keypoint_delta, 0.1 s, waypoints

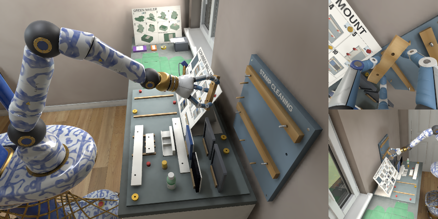R 155 502 651, 90 39 17, 32 -34 -89, 62, tips 0 -15 148, 44 26 146, -44 26 147. Base. Camera 801, -3 67 74, 100 4 0

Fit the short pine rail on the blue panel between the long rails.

R511508494522461486501482505t500511495i497492500m503492500 B500500500
